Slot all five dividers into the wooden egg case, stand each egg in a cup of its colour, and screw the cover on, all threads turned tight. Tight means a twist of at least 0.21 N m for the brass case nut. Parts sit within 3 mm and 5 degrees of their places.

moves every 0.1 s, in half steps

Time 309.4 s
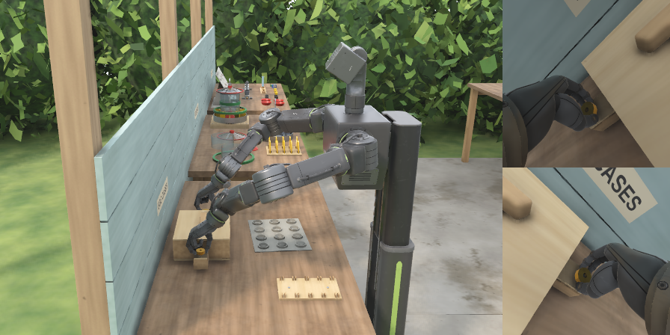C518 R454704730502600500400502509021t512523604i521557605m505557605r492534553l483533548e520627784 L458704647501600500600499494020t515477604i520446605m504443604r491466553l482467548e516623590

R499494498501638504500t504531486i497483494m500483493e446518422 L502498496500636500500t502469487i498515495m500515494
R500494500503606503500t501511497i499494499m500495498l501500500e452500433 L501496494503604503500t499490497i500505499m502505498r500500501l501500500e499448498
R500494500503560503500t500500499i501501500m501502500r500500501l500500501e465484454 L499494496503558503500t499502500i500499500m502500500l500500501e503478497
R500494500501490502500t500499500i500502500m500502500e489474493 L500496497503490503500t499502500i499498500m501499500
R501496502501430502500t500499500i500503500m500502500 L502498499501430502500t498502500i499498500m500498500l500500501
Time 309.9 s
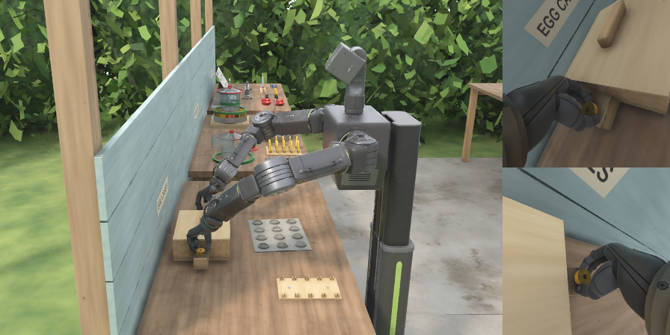C518 R453703730500600500415500552026t511519604i521558605m504558605r492533553l482533548e513628774 L458704647501600500587499451025t516480604i521444605m505442605r492466554l482467548e517617587

R503496500500388500500m500502500 L500498497498388501500t498501500i499498500m500498500e505570506
R504498502500368500500i500502500 L499496498500366503500m500499500
R506498501500360500500 L497494500498360504500e470538561
R504498502498364501500t501501500i499497500m501498500r500500503l500499502 L500496500498364504500t498497500i499500500m500502500r500500502l500500502e460522580
R501496502497396503500i499496500m501496500 L500496500498396504500t499495500m500504500e462504573
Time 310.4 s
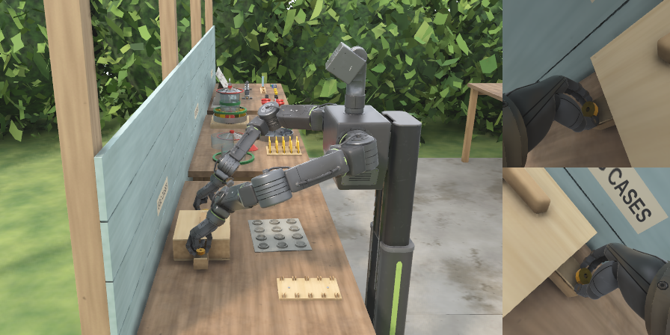C518 R454704730502600501405502469027t512520604i520559605m505560605r492533555l482533549e519621784 L458703646502600501594498534027t513481604i520442605m505441605r492467555l482467550e515627592

R498494501497442505500i499496500m501501500e500480503 L503496500500440503500t499500500m500504500
R502494499498510504500t501508498m500497499 L502496499498510501500m500504500e494482505
R503494497500570503500t502525492i498489497m499490496r500500498l500501498 L502498499498570501500t502483496i499507499m500506498r500500499l500500499
R502496499501612502500t505539481i498481493m499482492l501500498 L504498499500612500500t504467487i498515495m499513494r500500497l501500498e524464444
R499494498500632503500t506540479i497478491m499481491r500500497l501500498 L504498499500632500500t503470489i499513496m499511495
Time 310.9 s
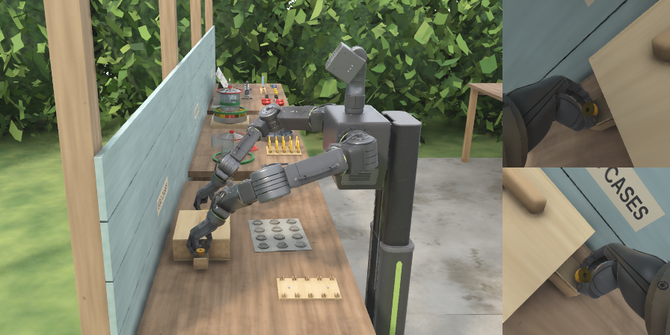C518 R454704730501600500400501490021t512524604i521558605m505558604r492533554l482533548e520623785 L458703646501600500599499513022t513479604i519445605m505444605r492466554l482467549e514624593

R499494498500640503500t507539479i497476491m500479491l501500498e459538438 L503498497500640500500t503471489m500512495l501500498e520448455
R499494498501638504500t505531486i497482494m500484494e449522423 L503498497500636500500t502477492i499510497m500510496r500500499
R500494500503606503500t502512497i499494499m500495499r500500501l500500501e454504432 L502496499501604502500t500492498i499503499m500504499l500500501e498446501
R502494499503560503500t501500500i499502501m498501500e467488454 L502496499503558503500t500501500i499500500m499500500r500500501
R501494502501492502500i500503500m499502500 L501498502503490503500t500502500i499499500m500499500
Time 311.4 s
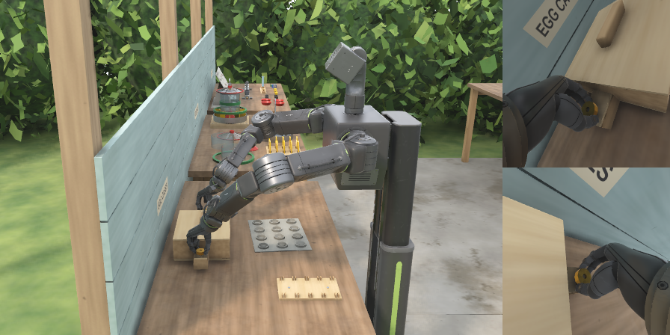C518 R454703730500600500418500557025t510521604i521558606m505559605r492533554l482533548e513627774 L458703646501600499584499446025t514480604i520443605m504443605r492467553l482467549e516615588

R501496502501432502500t501500499i500503499m499502499 L502498499501430502500t499502500i500498500m500498500
R501496502500390500500i500502499 L502498499501388502500i500499500
R503498500500368500500e538468559 L499494498500366503500e490566532
R503498500500360500500m500499500 L497494500500358503500m501500500e473544558
R504498502498362501500t501499500i499498500m501499501r500500502l500500501 L499496498500362503500t499497500i500499500r500500502l500500501e460524580
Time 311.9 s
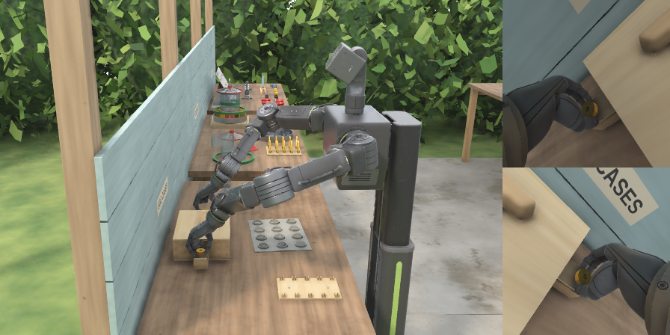C518 R454704730502600501401502487027t512520604i521560605m505559604r492533554l482533549e518621782 L458703646502600500599498517028t513481604i520441605m504440605r492467554l482467549e516626589

R500496503497396503500t501498501i499496501m501497502 L500496500498394504500t500495500e465508570
R498494501497442505500m501502501l500500501e500478503 L502498499498440504500t500492499i500502500m501503499r500500501e474494550
R502496499498510504500i499500500m500499500 L502496499498508504500t502477492i499512497m500511496r500499498l500500498
R503496497501570502500t501517496i499493498m500493497r499501499 L503498497498568501500t505463482i498519494m499518492r500500497
R503498500500612500500t503533488i498485495m499484494r500500497l500500498 L503496497500610500500t506460478i498519493m499520491l501500498e524464444
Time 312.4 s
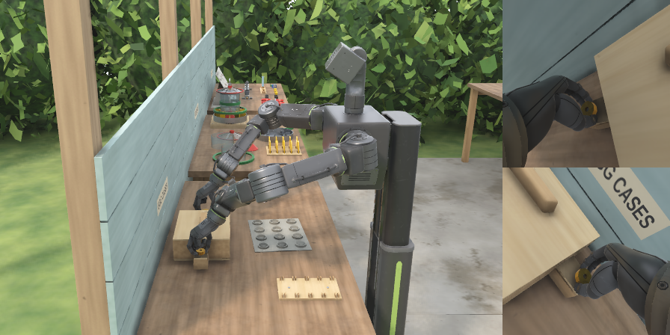C518 R454704730501600501404501473023t512522604i520557605m506559605r492534555l482533550e519619784 L458704647501600500595499530021t513477604i519444605m504443604r492466553l482467548e513625595

R500496500500632503500t505540479i497479492m499479490l501500498 L502496496500632500500t505460478i498520493m500521491r500500498l501499498
R498494501501640504500t505537480e460536439 L502496496500638500500i498520492m500520491r500500498
R498494501501636504500t504532485i497481493m499481492r500500498l501500499e450520424 L502498499501634502500t502467485i498516495m499516494l500500499e513454471
R500494503503604503500t501513496i500493498m499493498r499500500l499500500e453502430 L500496500503604503500t501486496i498506498m497507497r500501500l500501500e507466489
Rt500500499i501501500m499501500r500500501l499500501 Lt500501500i499499500m499500500r500500501l500501501e505492491
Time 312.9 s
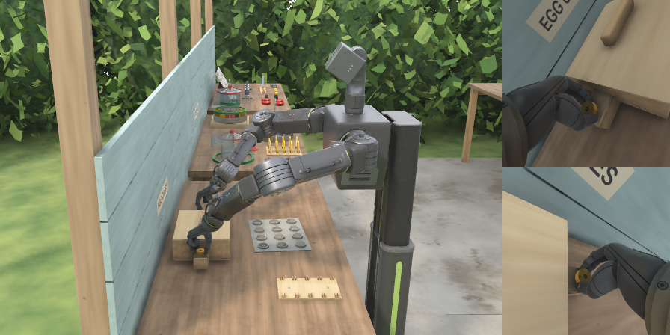C518 R454704730500600500416500554023t512522604i520556605m506558605r492533553l482533548e513626775 L458704646502600499586498449022t515478604i520444605m505442605r492467552l482467547e517617587

R501494502501494502500t500499500i501502500m500502500e493482495 L500496500503496503500t500501500i499499500m499499500
R501496502501434502500t500499500i500503500m500503500e517474533 L501498502501434502500t499501500i500498500m500498500
R504498502500392500500 L500496500498390501500i500498500m500498500
R504498502500370500500m500501500e540468561 L499496498500368503500
R504500502500362500500 L499494498498362504500m500499500e473548558
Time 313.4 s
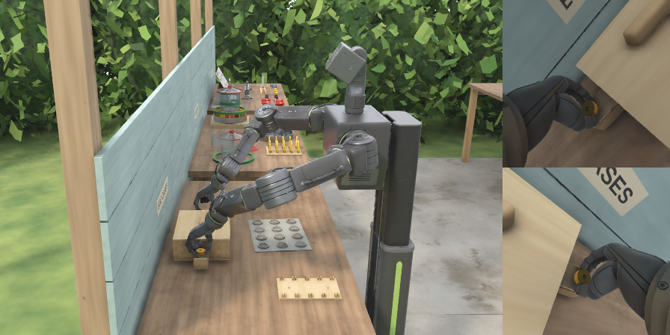C518 R454703730501600501400501508029t513519604i520559605m506561605r492533554l482533549e516622780 L458704646502600500600498496028t514480604i520441605m505440605r492467553l482467548e518625587

R504498502497362500500t500501500i500499500m500498500r499500502l501500502e522462533 L500496500500364503500t499499500m501500501r500500503l500500503e460520577
R503496500497390503500t499500500i500496500m500495500e512472518 L501496502498392504500i500504501m501504501e459500576
R500494500497430505500i500498500 L501498502498432504500t499499500l500500502
R500496497498496504500t501512497i499495499m500495498r500501500l500500499e512524511 L502496499498496504500i500504500m500505500e489478515
R503496497500560503500t503529490i498488496m499488495r500500498l500500498e512552505 L502496499498560501500t501486497i499505498m499506497r500500499l500500499e508470472
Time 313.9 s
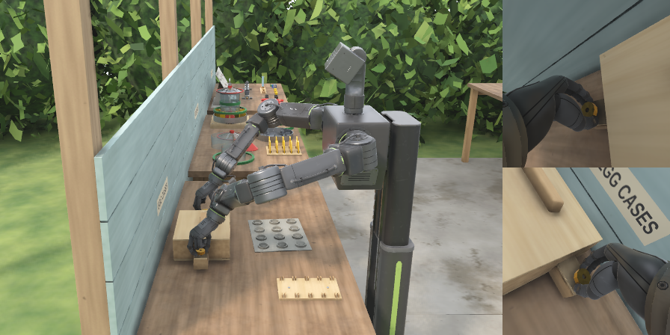C518 R454704730501600500409501459024t512521604i520557605m505557605r491534555l482533550e519618784 L457703646500600500590500545025t513481605i520444606m506443606r492467555l482467550e512627597

R503496497500606500500t506542479i497481493m499482491 L503498497500606500500t503470489i498512496m499513494r500500498l500500498
R502494499500630503500i497480492m499481491r500500497l501500498 L503498497500630500500t505460480i497517493m499518491r500500497l501500498e527462442
R499494498501640504500t507539479i497478492m499479490l501500498e463540442 L505498496500636500500t503462481l501500498
R499496498501640504500t506536482i497480493m499481492e450522427 L503498495500638500500t501466484i498516494m500517492r500500498e516452469
R500494500501612504500t502517494i498491497m502492497l500501500e451508429 L502496496501610502500t499484495i500507498m500508497r500500499e507464484
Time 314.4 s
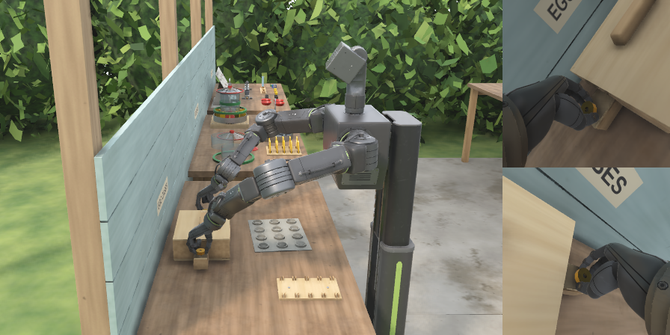C518 R454704730501600499409501541020t512523604i520556605m501555604r492534552l483533547e516627779 L458704647502600498593497462020t516476604i520445605m505443605r492467552l483467547e516619588

R500494500503574503500t500500499i499501500m503502501r500500501l500500501 L499494496503572503500t499502500i500501500m501500500r500500501l499500501
R500494500503510503500t500499500i500502500m501503501e483478483 L500496500503510503500t499502500i499499500m500499500e513524487
R500496500501446502500i500502500m501504500 L500498500501446502500t499502500i499499500m500498500
R501496502500398500500t501500500i500502500m501503500 L502498499501398502500t498501500i500498500m500498500e508570501
R503498500500372500500 L499496496500372503500m500498500
